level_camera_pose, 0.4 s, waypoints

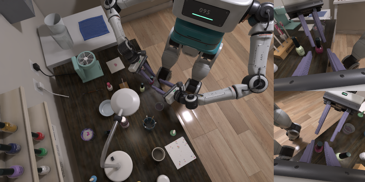R 55 933 496, 57 77 -29, -46 0 -89, 34. L 90 945 458, -59 50 64, 73 0 68, 54. Base. Camera 994, -4 91 40, 100 4 0
R514733374557577471454500411034 L522736365441550564573500568054 B500500500

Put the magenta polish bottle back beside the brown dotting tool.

R514733374557577470454500411011 L523736365441550563573500568054
